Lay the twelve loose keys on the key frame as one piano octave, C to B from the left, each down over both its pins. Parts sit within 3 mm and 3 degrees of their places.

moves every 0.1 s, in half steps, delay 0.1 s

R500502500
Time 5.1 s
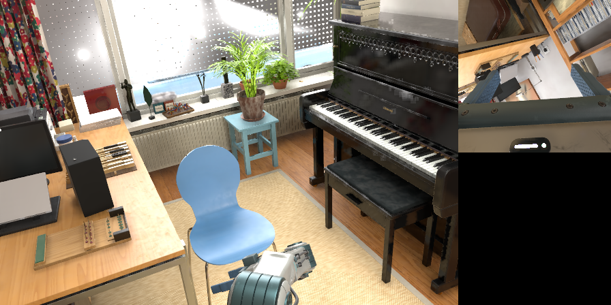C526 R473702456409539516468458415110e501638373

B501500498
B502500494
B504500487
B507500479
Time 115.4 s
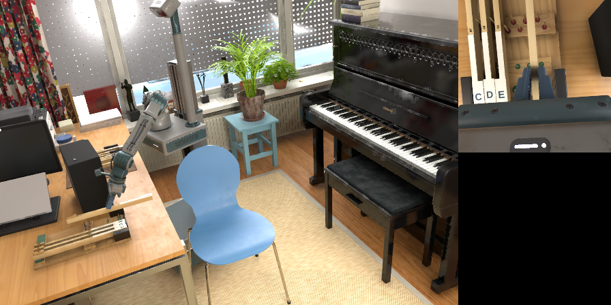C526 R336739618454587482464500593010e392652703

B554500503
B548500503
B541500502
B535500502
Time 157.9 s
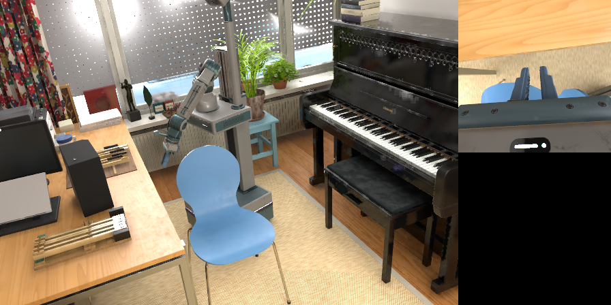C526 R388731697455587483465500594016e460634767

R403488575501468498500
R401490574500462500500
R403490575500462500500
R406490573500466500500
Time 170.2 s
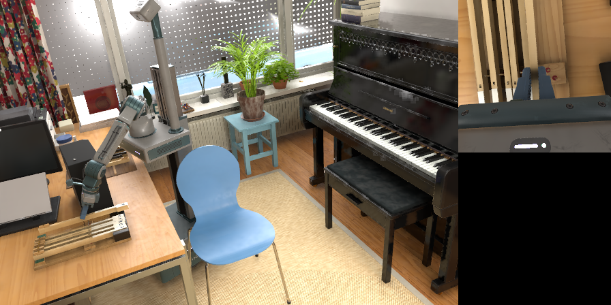C526 R311740605456588483465500594011e369649687

B523500501
B515500500
hold
hold
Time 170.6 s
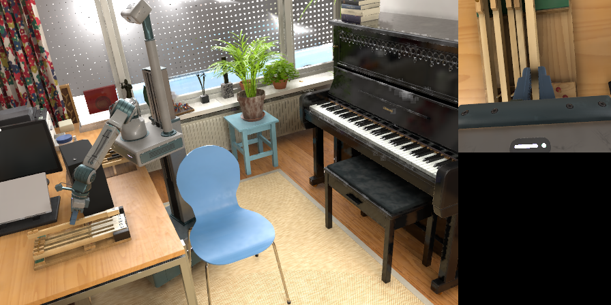C526 R304740598457588483464500593011e361649680

hold
hold
hold
R501494509
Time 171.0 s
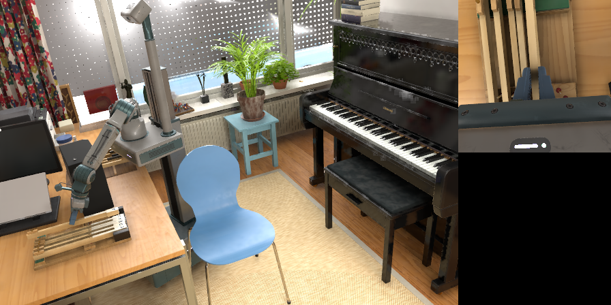C526 R304740598456588483464500593011e361649680

R502490518
R503498531500498500500
R505512543
R504518534
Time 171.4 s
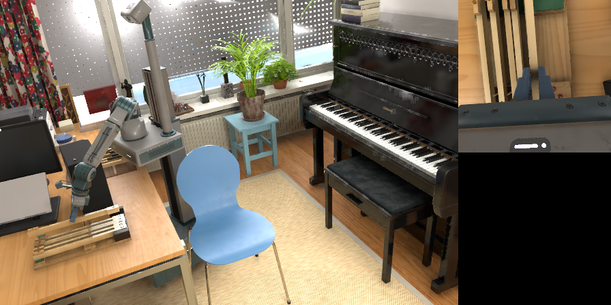C526 R304739602456588483464500593011e363645682

R501518520
R502514507
hold
hold
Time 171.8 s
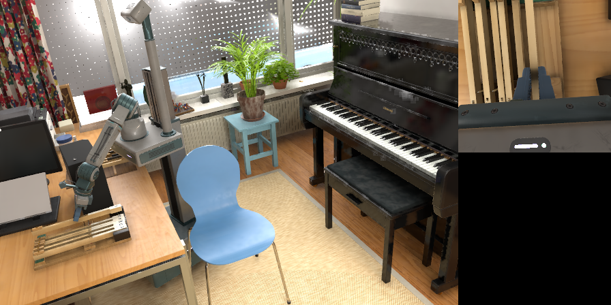C526 R304742607456588483464500593011e365643683

hold
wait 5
R500504500
R500508500
R500512500499498502500
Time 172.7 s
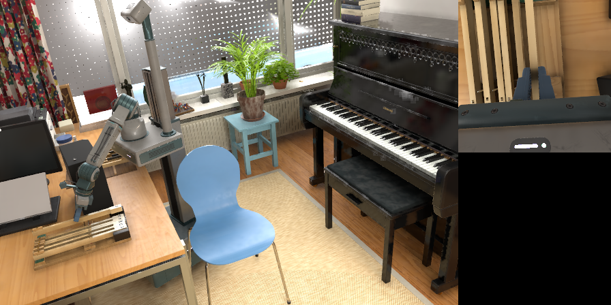C526 R305743607456588483464500593011e365644683

R500514500
R500512500500500500500
R500512500
R500512500
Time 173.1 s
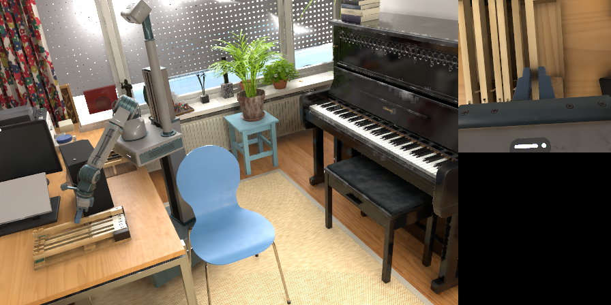C526 R305745607456588483463500593011e365645682

R500514500
R500514500
R500514500
R502512501
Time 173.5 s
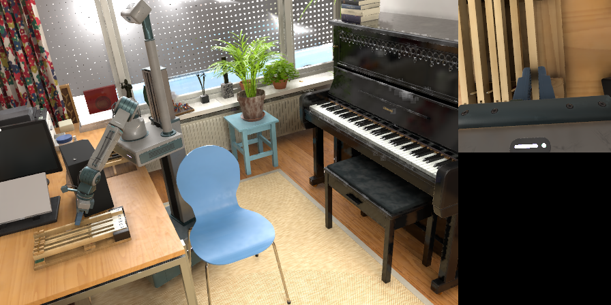C526 R304748607456588483463500593011e365647682

R502512501
R501514498
R501514498
R501512498
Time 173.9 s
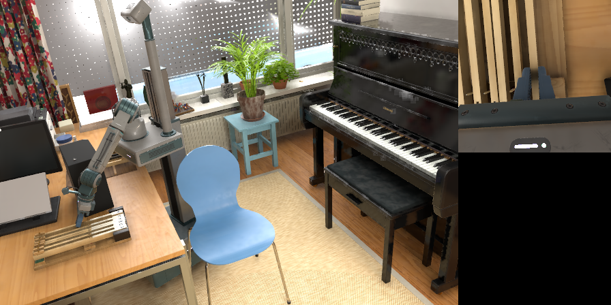C526 R305750607456588483463500593011e365649681

R501508498
R501506498
hold
hold
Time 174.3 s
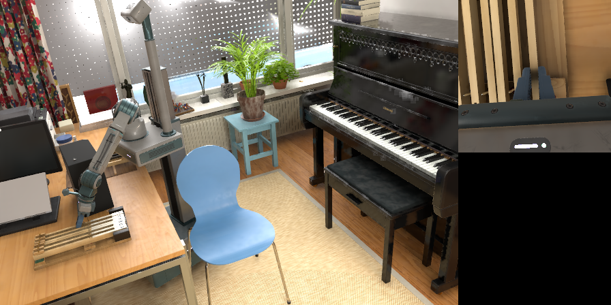C526 R305751607456588483463500593011e365650681

hold
R500502500500502500510
R501502498500502500505
hold
R499502502
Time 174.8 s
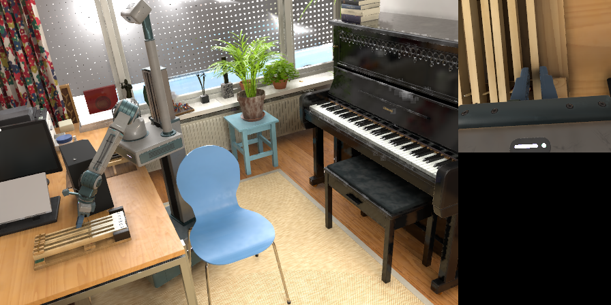C526 R305751607456588483464500593016e365650681

R499498502
R499488502
R500472500
R502452501
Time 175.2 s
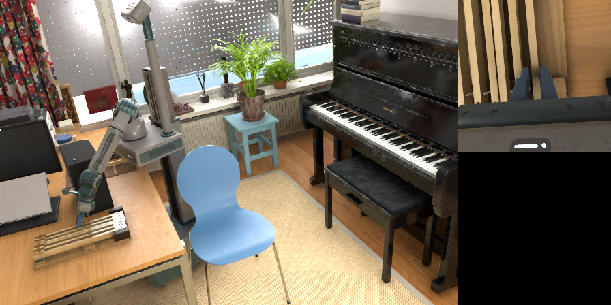C526 R305749607456588483464500593016e365649681

R511440500
R522438500
R524448498
R519464496
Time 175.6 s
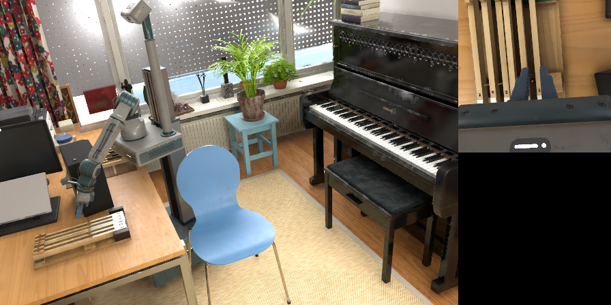C526 R308737607456588483464500593016e367641684

R511482498
hold
R502500501
hold
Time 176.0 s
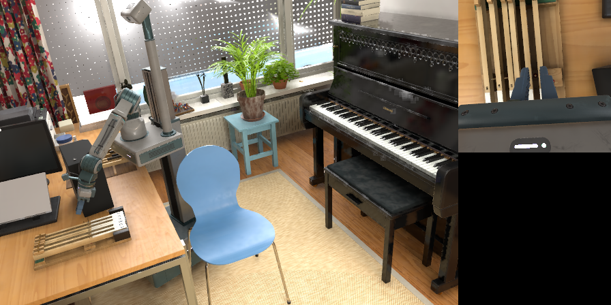C526 R310733606456588483464500593016e368638686

hold
R497502501 B499500501
B493500500
B485500500
B476500499
B468500498
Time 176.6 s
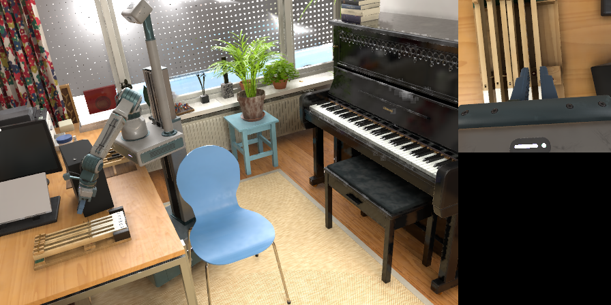C526 R312733608456588483464500593016e370638688

R502502501 B461500497
B454500497
B448500497
B443500497
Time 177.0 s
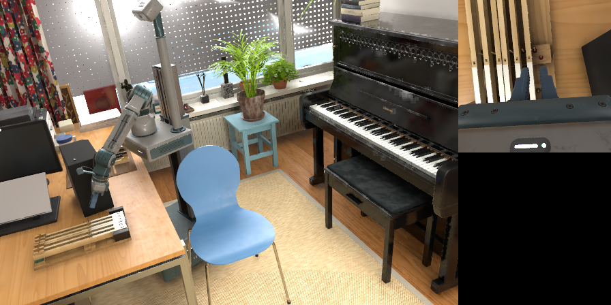C526 R322733617456588483464500593016e383639698

B438500496
B434500496
B431501496
B430501496
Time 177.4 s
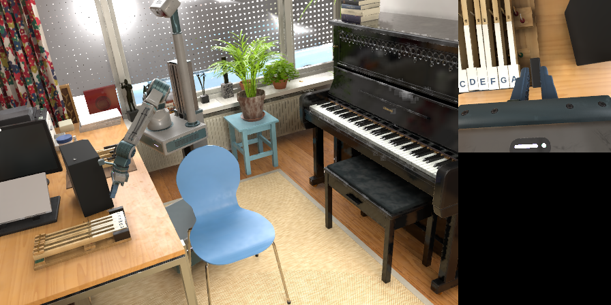C526 R343733636456588484465500594016e402639715

B429500497
B429500498
B431500497
B433500496
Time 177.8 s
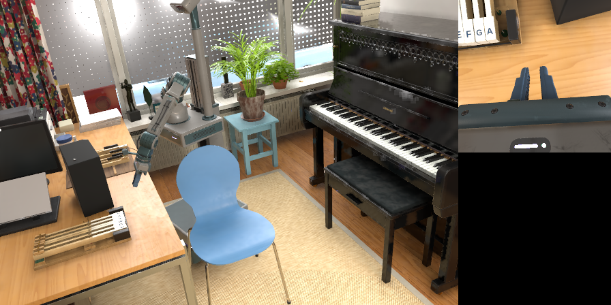C526 R365733656456588484466500594016e425639734

B437500496
B441501496
B446500497
B451500498
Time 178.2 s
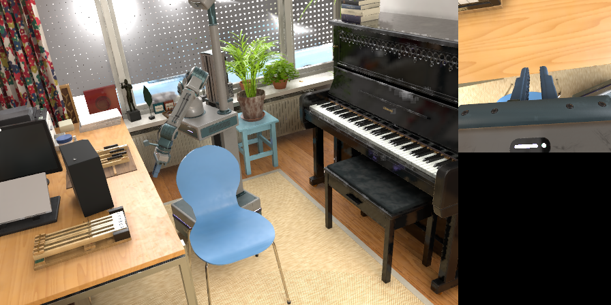C526 R385733674455588485467500594016e446639751

B458500499
B466500498
B474500499
B481500499
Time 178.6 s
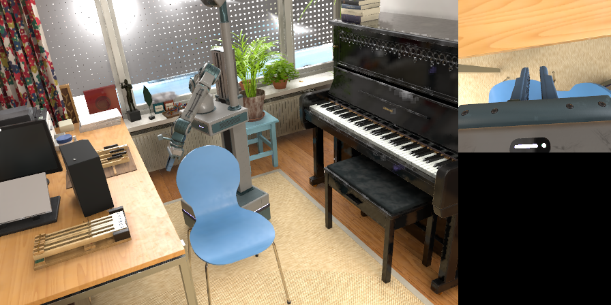C526 R399733686455588485468500595016e460638763

B489500499
hold
hold
hold
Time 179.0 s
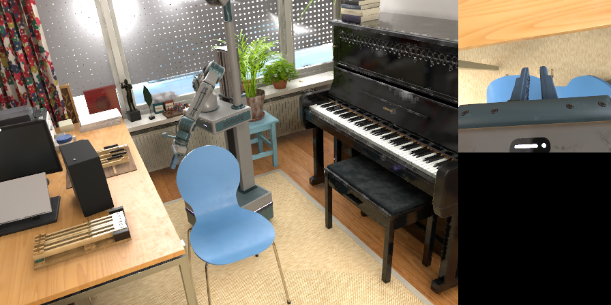C526 R403733689455588485468500595016e464638766

hold
R492500510
R481500521
R466496538
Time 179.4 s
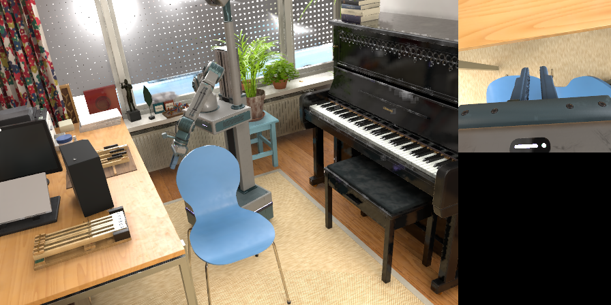C526 R402733690455588485468500595016e464638766

R452494554
R433490571500494500500
R419488583501488498500
R414488587501480498500
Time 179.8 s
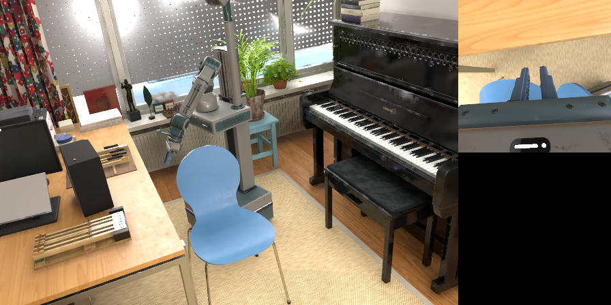C526 R392731701455588484466500594016e459630769

R412490586501472498500
R410492586501466496500
R410492586503464497500
R413492583503466497500
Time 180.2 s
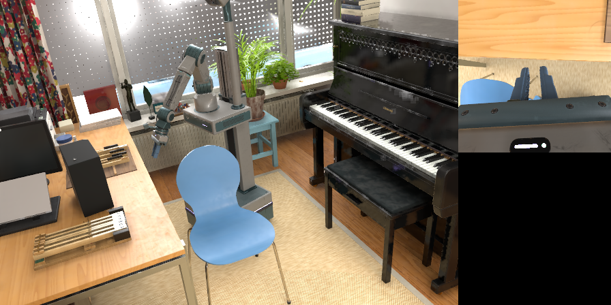C526 R372728719461589477449500586016e437613778

R419494578504472495500
R416494581504480495500
R409494587504486495500
R408492589504496495500
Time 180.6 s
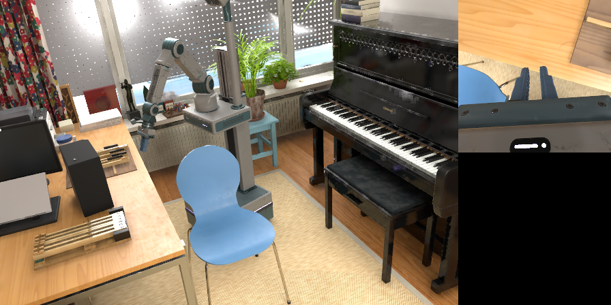C526 R356727735468590472433499574016e410605794

R408492591505506493500
R408492589505516493500
R406490590504522495500
R408492591504524495500
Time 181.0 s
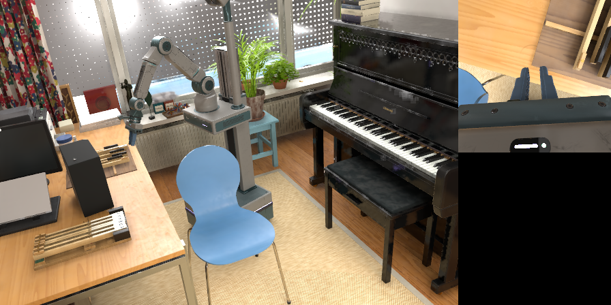C526 R334724757472593475434500575016e394603809

R406496590504526495500
R405502592503526497500
R406506590503522497500
R406512590501518498500
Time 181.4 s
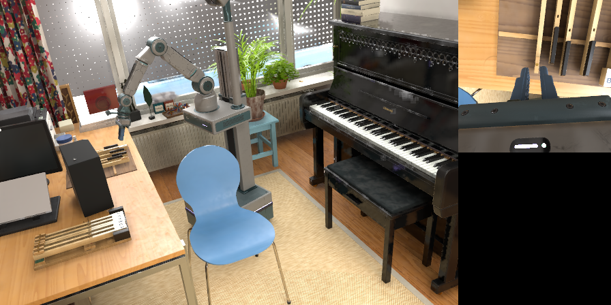C526 R314723776471594483449500586016e385605816

R408520589501516498500
R409526587501512498500
R411530584500510500500
R413542583
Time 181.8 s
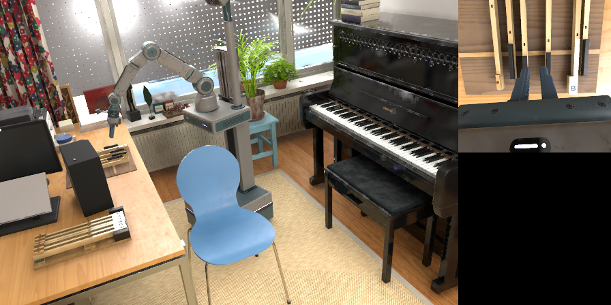C526 R294727796472595487459500591016e373612825

R417552578500504500500
R433558564
R451560544
R474550522
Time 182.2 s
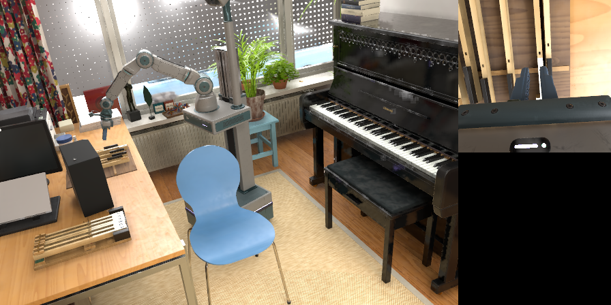C526 R278735811472595488463501593016e360625834

R490536509
R497520503
hold
hold
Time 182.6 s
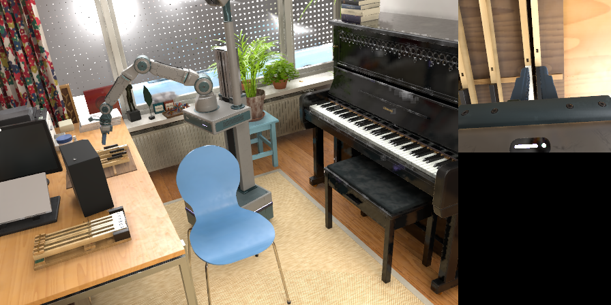C526 R273745816471595488463500593016e356632836

hold
R499508502
R496516505500502500500
R496528505
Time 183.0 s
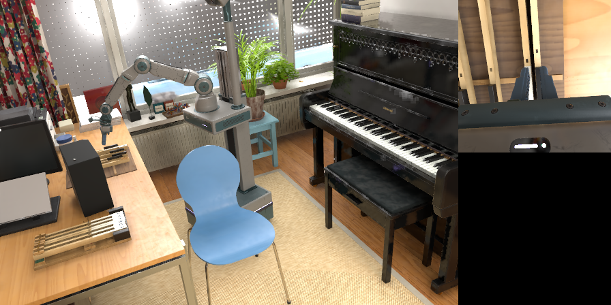C526 R273746816471595488463500593016e355632836

R495534507
R496530505
R497522501
hold
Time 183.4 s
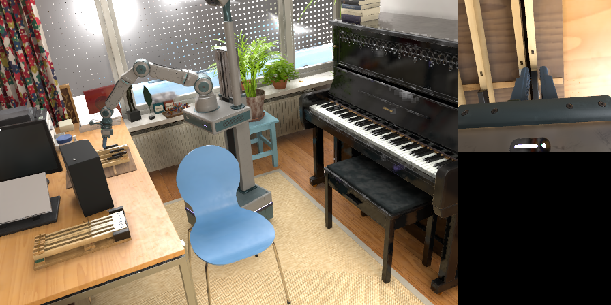C526 R272752817471595488464500593016e353637837

hold
R500502500500500500485
hold
hold
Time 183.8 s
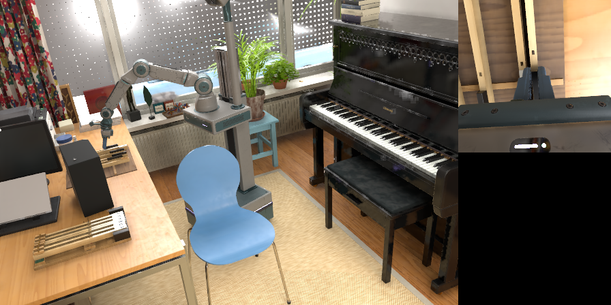C526 R272752817471595488464500593009e353638836

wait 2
R501502503
hold
R498500506
R495500509
R496502509
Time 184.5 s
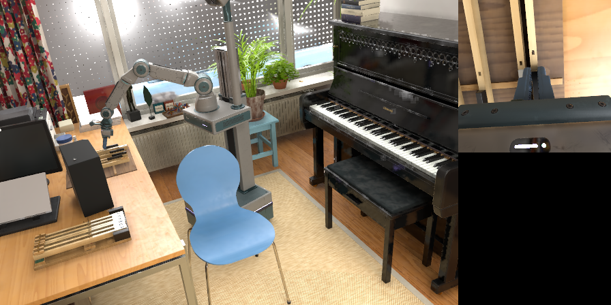C526 R272752818471595488464500593009e353638837

R497502507
R499502504
R499504504
hold
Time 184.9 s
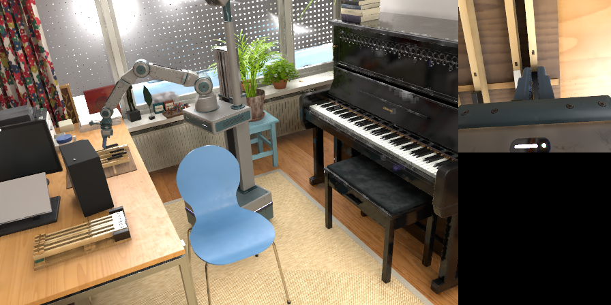C526 R271752819471595488463500593009e353638838

R499504502500500500510
R500504500500500500507
hold
hold
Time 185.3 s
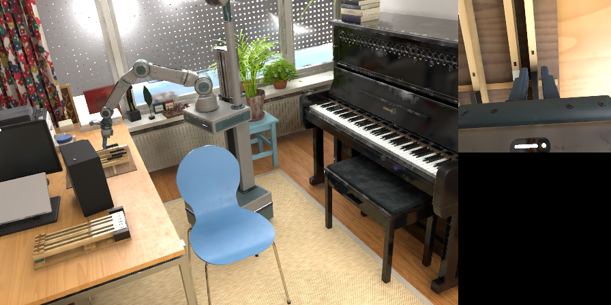C526 R271753819471595488463501593018e352638838

R500498500
R500490500
R499478497499500502500
R490468488498500506500
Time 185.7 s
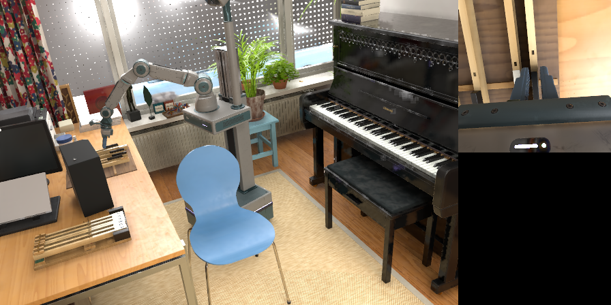C526 R271752819471595488463500593016e353637838

R476464472496500509500
R459474455494500515500
R450492445494500517500
R460502453494500515500
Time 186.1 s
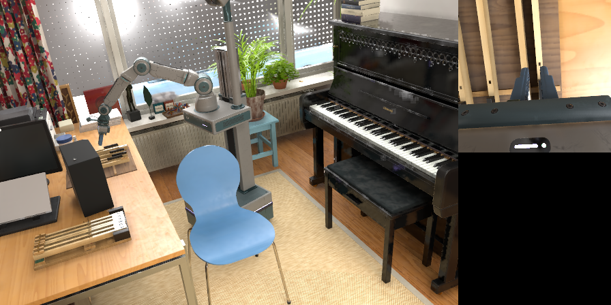C526 R266745814464592486464500593016e354635836

R475500471496500511500
R490500488
hold
R500502500
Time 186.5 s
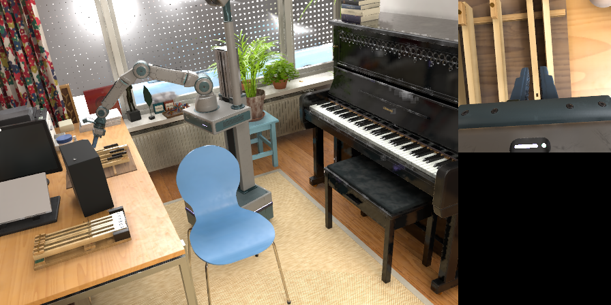C526 R260744807457589483464500593016e353639834

hold
hold
hold
R500508500
R500516500
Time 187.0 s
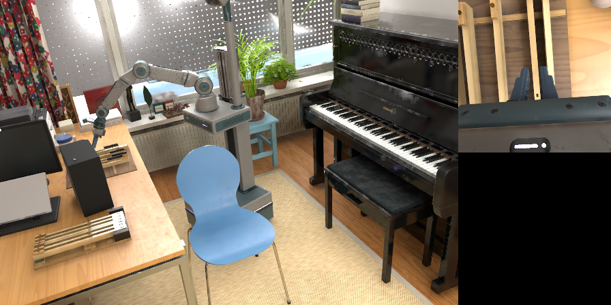C526 R260744807457589483463500593016e353639834

R501528498
R501536498
R500540500
R497538501
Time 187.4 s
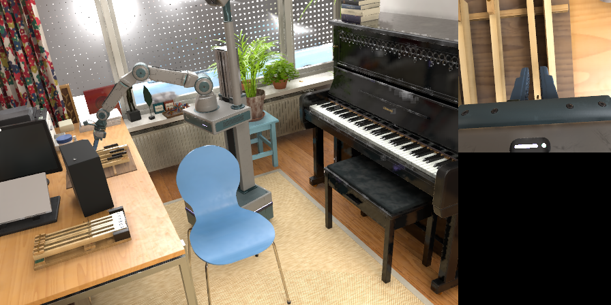C526 R260748807458589483464500593016e351642833

R500530500
R500518500
R502510501
hold
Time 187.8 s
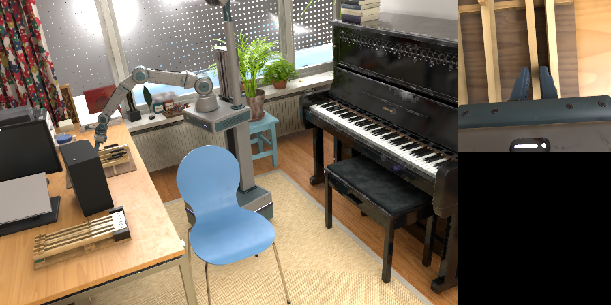C526 R260755807457589483463500593016e350646833

R500502500
R500500500500500500484
hold
R500502500
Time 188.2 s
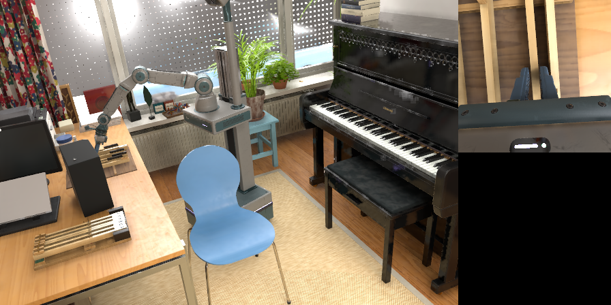C526 R260756807457589483464500593011e350647833

hold
R500500500
R500492500
R500480500
R500464500
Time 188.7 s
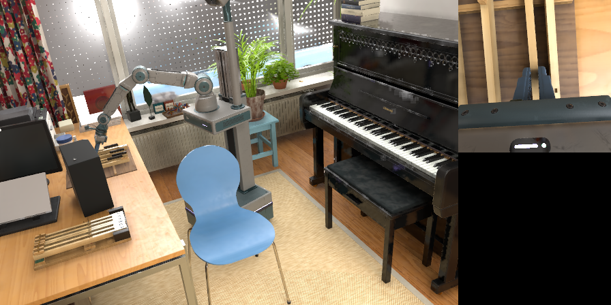C526 R260755807457589483464500593011e350646833

R500454500
R500458500
R502474501
R500490500
